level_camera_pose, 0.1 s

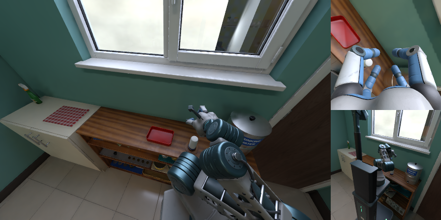R 177 420 384, 6 62 78, 100 -5 -3, 51, tips 0 -35 158, 35 0 158, 0 35 158, -34 0 158. Base. Camera 768, 0 67 74, 100 0 0
R544605346506562578600495497051t500500500i500500500m500500500r500500500 B500500500

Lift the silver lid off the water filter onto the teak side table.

R544605346506562578600495496050 B502500489
